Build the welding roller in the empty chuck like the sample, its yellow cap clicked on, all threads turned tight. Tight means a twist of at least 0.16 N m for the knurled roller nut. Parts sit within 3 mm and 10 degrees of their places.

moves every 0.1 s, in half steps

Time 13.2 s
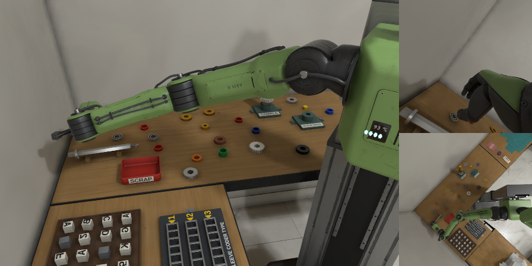C535 R409641468491585552482447583033t515523625i523571625m506571625r490540566e489600438

R500546500e500546500
R500546500e500546500
R499544498e500546500
R499546498e500546500
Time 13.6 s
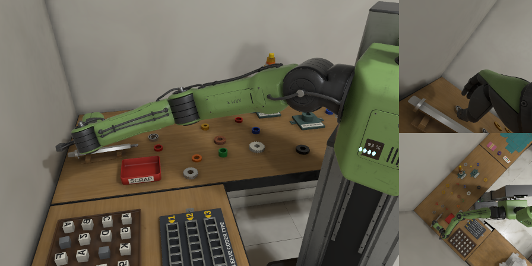C535 R409651468492585552482447583033t515523625i523571625m506571625r490540566e489610438

R499542498e500544500
R500538500e498542501
R500528500e498534501
R502518499e500522500
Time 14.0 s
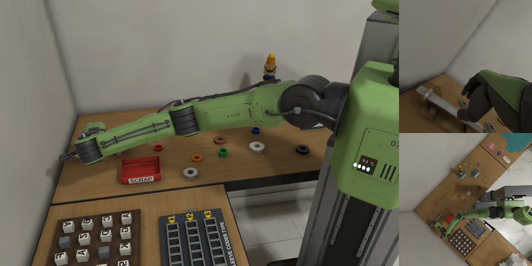C535 R409660468492585553482447583033t515523625i523571625m506571625r490540566e489619438

R502508499e500512500
hold
hold
hold
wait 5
